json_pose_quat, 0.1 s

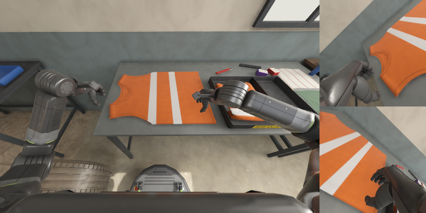R 431 -212 118, 0 0 -100, 100 0 0, 48, tips 15 17 124, 21 79 125, 4 81 125, -12 81 122, -28 83 109. L 458 311 139, 0 0 -100, -100 0 0, 54, tips 15 -13 125, 21 -82 126, 4 -83 125, -12 -82 122, -28 -85 109. Base. Head 0 50. Camera 94 0 560, 60 0 -80, 0 -100 0
{"right": {"position": [0.431, -0.212, 0.118], "rotation": [0.000, -0.707, -0.707, 0.001], "gripper": 0.048, "thumb": [0.015, 0.017, 0.124], "index": [0.021, 0.079, 0.125], "middle": [0.004, 0.081, 0.125], "ring": [-0.012, 0.081, 0.122], "little": [-0.028, 0.083, 0.109]}, "left": {"position": [0.458, 0.311, 0.139], "rotation": [0.001, 0.708, -0.706, -0.001], "gripper": 0.054, "thumb": [0.015, -0.013, 0.125], "index": [0.021, -0.082, 0.126], "middle": [0.004, -0.083, 0.125], "ring": [-0.012, -0.082, 0.122], "little": [-0.028, -0.085, 0.109]}, "base": [0.000, 0.000, 0.000], "head": [0.002, 0.874]}

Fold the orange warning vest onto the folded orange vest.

{"right": {"position": [0.422, -0.256, 0.101], "rotation": [0.001, -0.710, -0.704, 0.001], "gripper": 0.051, "thumb": [0.015, 0.014, 0.124], "index": [0.021, 0.080, 0.126]}, "left": {"position": [0.455, 0.283, 0.104], "rotation": [0.001, 0.707, -0.707, 0.000], "gripper": 0.035, "thumb": [0.016, -0.033, 0.122], "index": [0.021, -0.072, 0.125], "middle": [0.004, -0.079, 0.124], "ring": [-0.012, -0.081, 0.122], "little": [-0.027, -0.083, 0.109]}}
